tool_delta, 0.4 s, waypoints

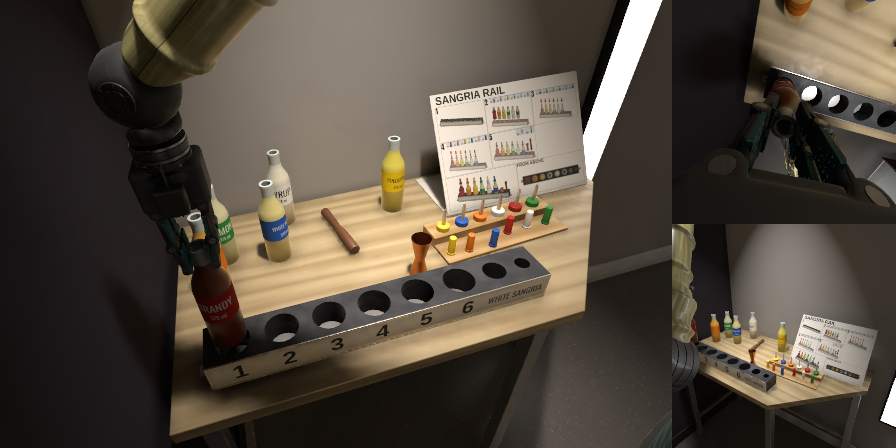R -215 356 413, 0 100 1, 96 0 27, 25. Camera 623, -4 61 79, 100 6 0

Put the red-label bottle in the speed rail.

R498502518500501500475
